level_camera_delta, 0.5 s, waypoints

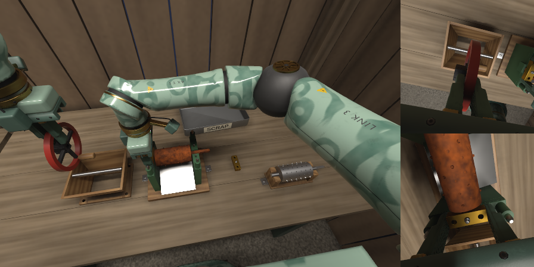R -146 436 272, 0 100 0, 16 0 -99, 56. L -319 310 236, -1 100 0, 99 1 17, 12. Base. Head -8 51. Camera 577, 0 78 63, 100 0 0

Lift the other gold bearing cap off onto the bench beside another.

R510452503500500500490 L500500500500500500489 B500500500 E500500
